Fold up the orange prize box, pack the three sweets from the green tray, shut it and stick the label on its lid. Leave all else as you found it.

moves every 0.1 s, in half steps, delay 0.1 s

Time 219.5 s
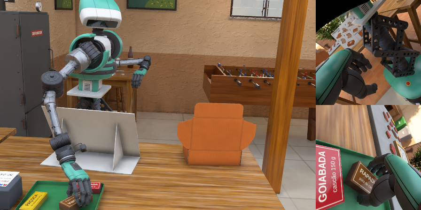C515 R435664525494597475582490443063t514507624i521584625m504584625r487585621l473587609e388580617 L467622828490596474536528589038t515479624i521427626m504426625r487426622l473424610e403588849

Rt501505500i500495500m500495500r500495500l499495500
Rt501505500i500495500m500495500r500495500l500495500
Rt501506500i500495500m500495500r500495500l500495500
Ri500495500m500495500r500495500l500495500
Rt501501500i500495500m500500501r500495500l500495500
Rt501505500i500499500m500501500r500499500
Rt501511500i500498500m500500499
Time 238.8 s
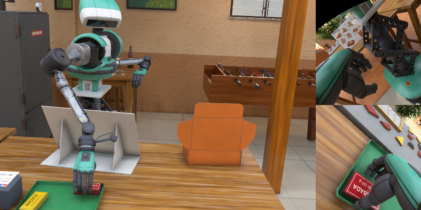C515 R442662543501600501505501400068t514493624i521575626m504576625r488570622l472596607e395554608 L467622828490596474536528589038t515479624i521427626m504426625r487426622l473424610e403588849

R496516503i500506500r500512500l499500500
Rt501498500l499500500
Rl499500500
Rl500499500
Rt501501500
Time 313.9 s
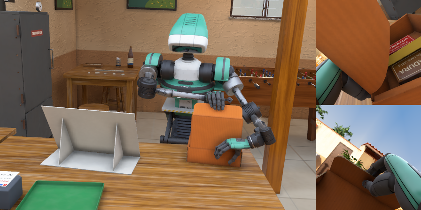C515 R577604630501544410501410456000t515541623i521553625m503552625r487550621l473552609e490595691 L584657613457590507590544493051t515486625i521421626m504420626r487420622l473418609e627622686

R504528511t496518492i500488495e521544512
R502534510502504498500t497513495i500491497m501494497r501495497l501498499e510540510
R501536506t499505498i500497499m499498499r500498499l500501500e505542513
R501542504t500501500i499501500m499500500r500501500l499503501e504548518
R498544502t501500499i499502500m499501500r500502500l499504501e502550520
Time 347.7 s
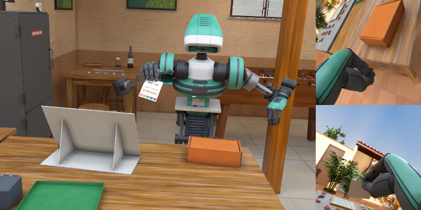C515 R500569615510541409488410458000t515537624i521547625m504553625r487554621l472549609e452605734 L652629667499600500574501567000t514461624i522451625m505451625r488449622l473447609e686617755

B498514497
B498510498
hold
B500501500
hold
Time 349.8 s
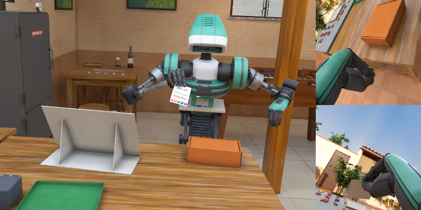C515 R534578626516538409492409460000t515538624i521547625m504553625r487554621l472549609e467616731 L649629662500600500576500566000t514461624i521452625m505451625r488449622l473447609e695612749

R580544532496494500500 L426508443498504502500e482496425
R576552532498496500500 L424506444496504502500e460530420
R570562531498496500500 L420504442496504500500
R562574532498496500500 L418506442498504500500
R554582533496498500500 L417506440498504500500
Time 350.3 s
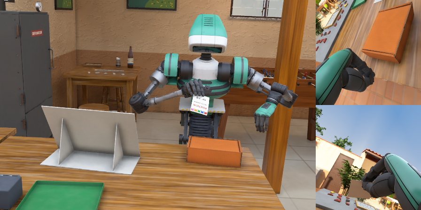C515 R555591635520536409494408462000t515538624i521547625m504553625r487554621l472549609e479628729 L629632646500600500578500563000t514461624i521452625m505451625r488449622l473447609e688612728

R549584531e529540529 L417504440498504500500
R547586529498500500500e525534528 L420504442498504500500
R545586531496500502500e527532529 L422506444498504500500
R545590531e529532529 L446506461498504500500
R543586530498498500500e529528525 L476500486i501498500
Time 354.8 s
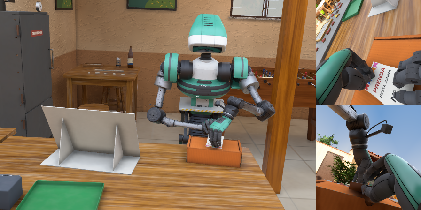C515 R578642653509528404480407471019t514527624i521560626m504562625r487563621l472561609e504649747 L575648630500600500581500559000t512452621i521454624m504449625r488449622l473447609e650623701

hold
Ri500500499
Rt501500500 Lt505481490i499510495m500508496
R500500502500500502500t500504500i500502499m500502500r500502500l500502500 Lt504489495i500506498m499505498
R501498528505500512500t500505500i500502500e485500510 L498502502t502498498i501501500m499502499
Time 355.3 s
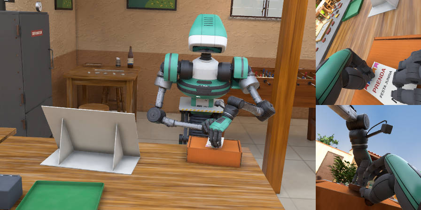C515 R578642653509528404480407471026t515522624i521563625m504563625r487563622l472566609e504649747 L575648630500600500581500559000t512452621i521454624m504449625r488449622l473447609e650623701

R500496558512500523500t500506500e471502529 L500504504t501505501i500497501m500500501
R470492557516502522500t500506500e456498539 Lt501505500m500499501
R431490531516508516500t500505500e441490536 L500504504t501503500i501497501
R411490495513510509500e438482523 Lt501502500
R412492467514506503500 Li501496501
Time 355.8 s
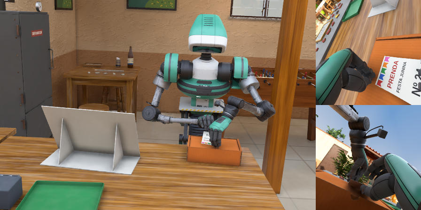C515 R571642663501539408493408461021t515529625i521565625m504565625r487565622l472567609e494649754 L575648631500600500581501559000t512456621i522453624m503449625r488449622l473447609e650623701

R429494437520500496500 Li501496501
R449496413521492492500 L502504502
R466510423517492492500t500499499 L503504508t500501500
R479526448514494495500e488486477 L503506514t500502500
R487522473t500498500 L504506524
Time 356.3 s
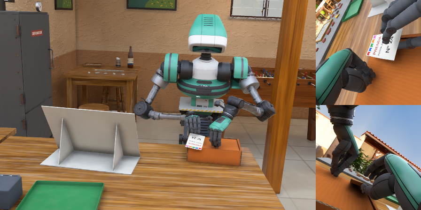C515 R554642647504554416492416446019t515531624i521565625m504565625r487565622l472568609e484643751 L575648631500600500581501559000t512457621i522453624m503449625r488449622l473447609e651623702

R495508490502498498500 L507506533
L508506537
Rt500498500 L508506537i502495502
L508506537
L508504537
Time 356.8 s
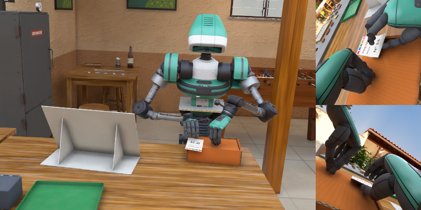C515 R552645643507556417491418444020t515530624i521565625m504565625r487565622l472568609e483642749 L576648639500600499581501559000t512458621i523453624m503449625r488449622l473447609e655626706

Rt499498501 L508504537i500499500
Rt499497501 L506506538t500491497i498505498m500502499
L506504538t502479490i497512494m501506497
L508504537t503473486i498513493m501508496
L508504535t502483492i499506497m501505498
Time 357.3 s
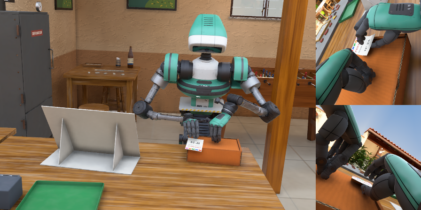C515 R552645643507556417491418444020t515530624i521565625m504565625r487565622l472568609e483642749 L578648649500600499581500559000t512455620i523455624m503450625r488449622l473447609e660627710

L508504535t501493497i501499500m501504499
Rt500496501 L505504526t502501500i504495502m501502500
Lt500506502i502493503m501501501
hold
L500504502m500501500
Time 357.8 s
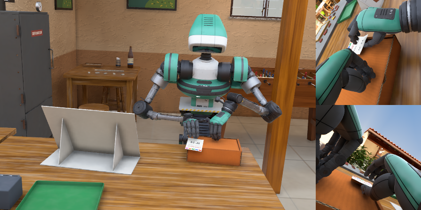C515 R552645643507556417491418444021t515530624i521565625m504565625r487565622l472568609e483642749 L579648655500600499581500559000t511454620i523454624m502448626r487449622l473447609e664628714

Rt500497500i500499500m500499500r500498500l500498500 L502502502
R500500500t500499500i500496500m500495500r500495500l500495500 L514472499502498500500i499500500
R502496502l500495500 L531436493500494500500t500495498i498504498m501502499
R502492504i500496500m500495500r500495500l500495500 L556434476500494500500t500487495i498508497m501504498
R500492504i500496500m500495500r500495500l500495500 L578460460t500489495
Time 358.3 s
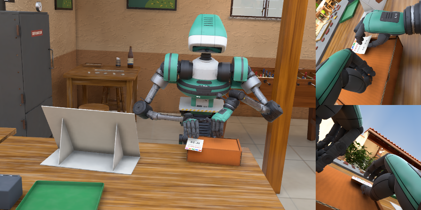C515 R552645644507556418491418443017t515529624i521562625m504561625r487561622l472563609e483642749 L582642655500600500580500560000t511457621i523451625m503449626r487449622l473447609e665626712

R500492504i500496500m500495500r500495500l500495500 L583480445t499499500i499501500m500502500
R500492504i500495500m500495500r500495500l500495500 L574486434t499504502i499498501m500501500
R500494502i500495500m500495500r500495500l500495500 L534492420t500504501
R500492504i500495500m500495500r500495500l501495500 L489496409
R506476516489498495500i500495500 L475498434500500498500t500501500
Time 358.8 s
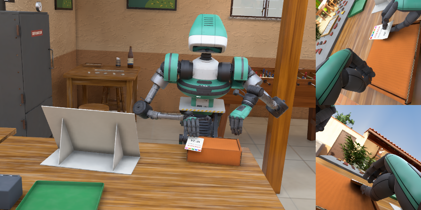C515 R553643645507556417491418443011t515529624i521556625m504554625r487554622l472556609e483642749 L600635639499600500579501561000t511457621i522452625m503448627r487449622l473447609e670620710

R513456529477494488500t500504499i500499499m500500499r500496500l500496500 L485500475m501501499
R536450533470494485500t501509498i500498498m501500499 Li500501500
R559456530470496485500t501513497i500497498m501499499e534518495
R578468520475498489500 Lm500502499
R592480511479500492500t500507498i500497499m500498499r500499500l501499500 L496500498i499501500
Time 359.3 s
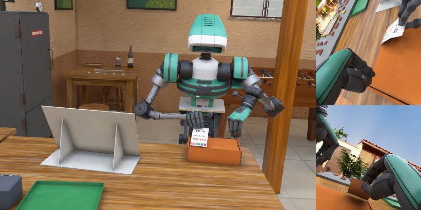C515 R560632651514538409484410460000t516536623i521551624m504551624r487549622l472551609e486644751 L597634631500600500579500561000t511457621i522452625m503448626r487449622l473447609e664618705

R575504504485500495500i499496499m500497499r500498500 L464502504t499500501
R545526503l500498500 L423506510
R519540506l500499500 L403520514
R507544513i500496499 L407538514
R506546517t501506499 L441534508
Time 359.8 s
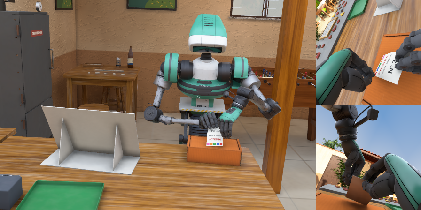C515 R577634652515527405481406470000t515538623i520550624m504550624r487547622l472549609e499649748 L583637632500600501579499561000t510457622i521452625m503449626r487449622l473447609e656620702

R506544516502500502500 L478514504
R505528510t501507498i500495498 L498500502498500502500
R502510504500500502500m500497500
hold
Rm500496499
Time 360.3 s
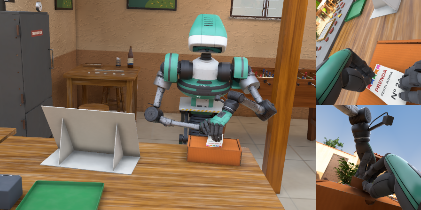C515 R578643656515528405482406469000t516538623i521550625m504550625r487547622l472549609e500650750 L576642633500600500579500561000t510457622i521451625m503449626r487449622l473447609e652622701

Ri499495498
Rt500508497
Rt500508498 L502500500
hold
L502500500
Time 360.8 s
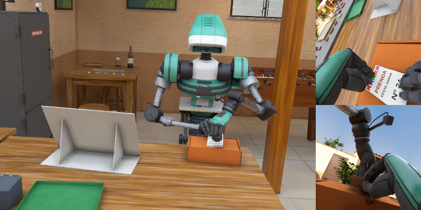C515 R578643656515528405482406469000t515538623i520550624m504549625r487547622l472549609e500649750 L576642633500600500579500561000t510457622i521451625m503449626r487449622l473447609e652622701

hold
Rt501508497i500493498 L500498500
hold
R496498500500498500500
R488496501500490500500
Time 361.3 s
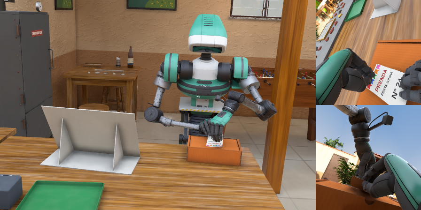C515 R578643656515528405482406469000t516538623i521549625m504549625r487547622l472549609e500649750 L576642633500600500579500561000t510457622i521451625m503449626r487449622l473447609e652622701

R482496504500484500500
R480500504500482500500
R482504504500486500500 L500504500
L498514502
R498500502500498500500 L498524502
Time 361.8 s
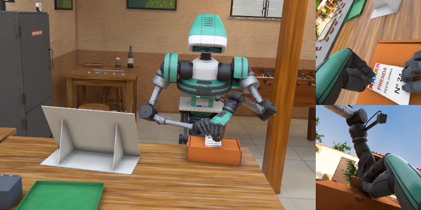C515 R574643656527528408486406467000t516537623i521549625m504549625r487547622l472549609e490646751 L576642633500600500579500561000t510457622i521451625m503449626r487449622l473447609e652622701

L500526502
L500524502
L500518500
L500510500
L500510500
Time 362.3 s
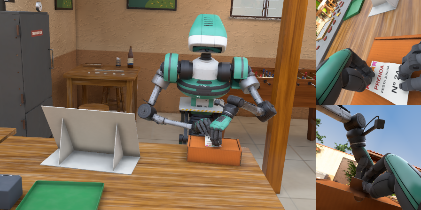C515 R574643657527528408487406467000t516537623i521549625m504549625r487547622l472549609e490646751 L576647633500600499579501561000t510457622i521451625m503449625r487449622l473447609e652624703

hold
Lt500500499
hold
Lm500500501
hold
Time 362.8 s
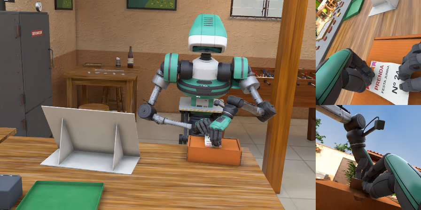C515 R574643657527528408487406467000t515537623i521548625m504549625r487547622l472549609e490646751 L576648633500600499579501561000t511458622i521452625m503450625r487449622l473447609e652624703

R502500498
hold
hold
Rt501508498i499496499
R500498498t500503499i500498499m500499499
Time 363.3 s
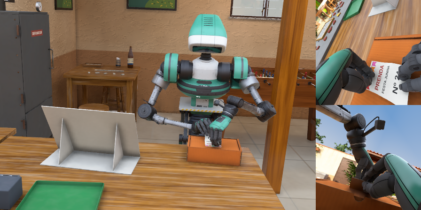C515 R574643657527528408486406467000t515537623i521548625m504549625r487547622l472549609e490646751 L576648633500600499579501561000t511458621i521452625m503450625r487449622l473447609e652624703

Rt500499500i500500499m500501500
Ri500501500r500501500l500501500 Lm500499501
Rt500498500i500502500m500502500r500503500l500503500 Lt500500499
Rt500497500i500503500m500503500r500504500l500504500
Rt500495500i500505500m500505500r500506500l500505500
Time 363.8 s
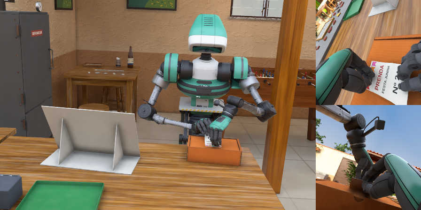C515 R574643656527528408487406467000t515536623i521550625m504551625r487548622l473550609e490646750 L576648633500600499579501561000t511458621i521452625m503450625r487449622l473447609e652624703

Rt500489500i500513500m500513500r500514500l500511500
Rt500488501i500512501l500513500 Lt500499501
Rt501489501r500511500l500510500
Rt501492500l500506500
R502500500t501495500
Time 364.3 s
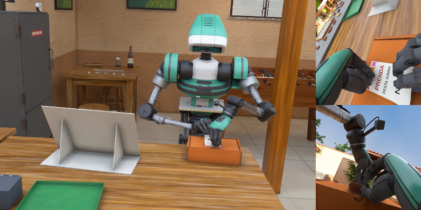C515 R574643656527528408486406467024t514524624i521563625m504564625r487563622l472564609e490646750 L576648633500600499579501561000t511459622i521452625m503450625r487449622l473447609e652624703

R502500504
R503500510t501496501
R503500514t502497501 Lt500500499
R504500524t502499501e493498507
R506500536t503500500
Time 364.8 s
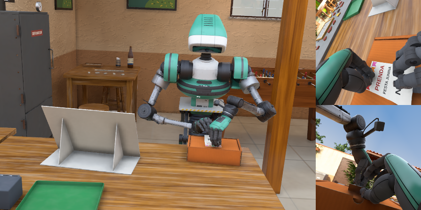C515 R574642657527528408486406467028t514521625i521564626m504565625r487565622l472567609e490646751 L576648633500600499579501561000t511459622i521452625m503451625r487449622l473447609e652624703

R505502548t503501500
R506502554t503502499 Lm499497501
R504502540t502501500
Rt499503500
Rt498504500
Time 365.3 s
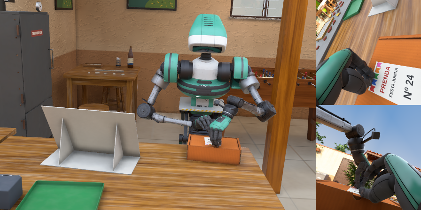C515 R575642668527528408486406467026t517523624i521564626m504565625r487565622l472567609e488646756 L576648634500600499579500561000t511460621i521453625m503451625r487449622l473447609e652624703

Rt498505500
R500500502t499504500 L502506500
R505508528504504502500t500503500 L502504502
R510516557509508505500 L500504504502502500500
R511522551513516511500 L500504504
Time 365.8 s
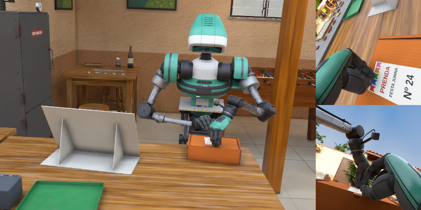C515 R576643671526529408487407466021t515529625i521564626m504565625r487565622l472567609e488647758 L576648634500600500579500561000t511460621i521452625m503450625r487449622l473447609e652624703

R508530523520522516500 L500504504500502500500m500499501
R506534503524524518500 L500504502t500499500
R506534499524524518500
R506534499524524518500e553516511
R506534499524524518500 L500504502t500499500m500500501
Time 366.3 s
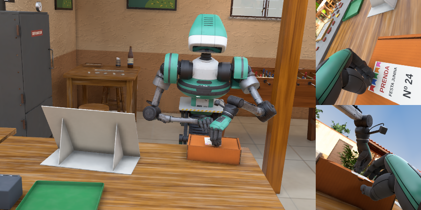C515 R577652678504548412491413452020t515529625i521564626m504565625r487565622l472567609e498651766 L576648634500600499580501560000t511459621i521452625m503450625r487449622l473447609e652624703

R503524494515516510500 L502504516
R500512484506506503500 L503504534t500498500
R499502486 L505506544
R497500494 L505508548i500503499m501504499r500504500l500504500
R497502494500500500500i500501500 L500512556t501496499i500505498m503510496
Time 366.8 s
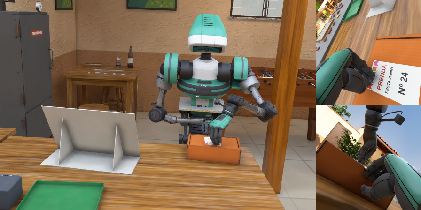C515 R577657676489557419492418443019t515529625i521563625m504562624r487565622l472567609e506653766 L577647638500600498579501561000t510458621i521452625m501443628r487449622l473447609e656626706

Ri500502500m500504502 L498516561t502492497i499507497m505516493
Ri500504501m500506503 L496518563t502493498i499505498m507521492
Rm500507503 L498518561t501500501i500501500m507522493
Rm500506502 L505508546t501501501i500498501m501504499r500496500l500496500
L507506546m500502499e522500516
